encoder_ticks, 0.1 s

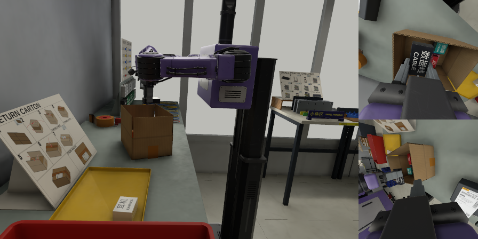R joints 107 90 72 113 -22 -87 27, 421 -285 270, 0 71 -71, 26 -68 -68, 0. L joints 86 2 96 94 -52 -119 -30, 382 -104 233, 0 0 -100, -32 95 0, 44. Torso joints 824. Base. Camera 336 1055 438, -10 -96 -25, -100 8 5
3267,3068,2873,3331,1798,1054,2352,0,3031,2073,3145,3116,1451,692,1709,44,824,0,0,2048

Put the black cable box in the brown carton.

3267,3068,2873,3331,1798,1055,2353,0,3014,2075,3139,3117,1429,701,1702,34,824,0,0,2048
